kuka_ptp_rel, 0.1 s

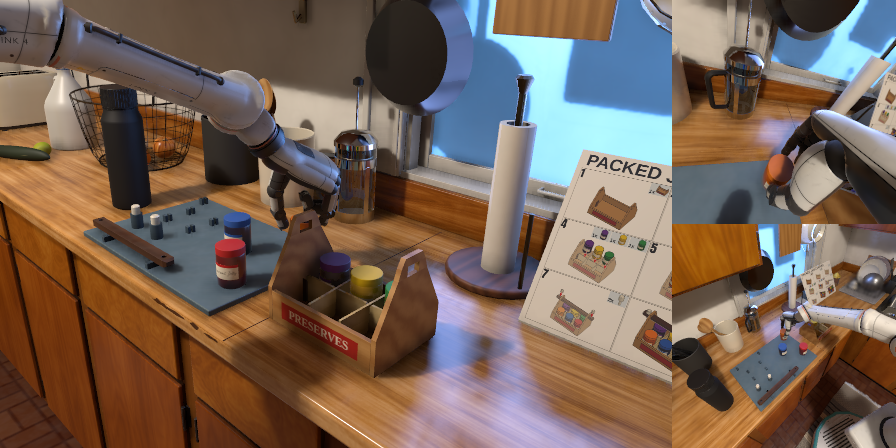R joints -16 32 81 -18 32 30, 798 229 88, 4 25 -97, 98 -18 0, 35, tips 21 27 177, 21 106 178, 9 62 105, -14 57 94, -30 55 85. Torso joints 503. Base. Camera 392 -695 495, 42 82 -38, 89 -45 2

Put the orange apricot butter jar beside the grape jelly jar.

GRIP(26.9)
SET_thumb({thumb_x 0.1, thumb_y 1.5, thumb_z 0.0})
SET_index({index_x 0.2, index_y -2.6, index_z 0.1})
